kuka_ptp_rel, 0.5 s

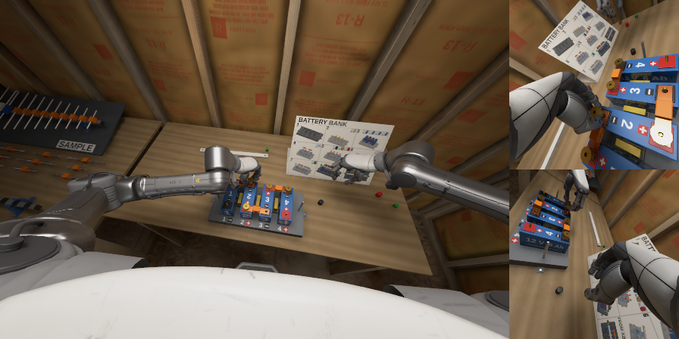R joints 24 77 -46 126 70 -41 -5, 505 -301 193, 1 0 -100, 55 83 1, 29, tips 15 28 134, 26 73 135, 7 73 135, -11 44 71. L joints 35 44 -67 125 27 -62 36, 495 56 146, 0 0 -100, -65 76 0, 18, tips 15 -32 134, 25 -65 135, 7 -66 136, -11 -47 60. Torso joints 923. Base. Head 5 55. Camera 127 5 761, 57 5 -82, 9 -100 0

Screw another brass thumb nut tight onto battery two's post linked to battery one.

R: GRIP(28.5)
L: PTP_REL {A1 -0.68, A2 -0.88, A3 -0.45, A4 -1.31, A5 -1.04, A6 0.71, A7 -0.27}
L: GRIP(3.0)
L: SET_middle({middle_x -0.3, middle_y 1.3, middle_z -0.6})
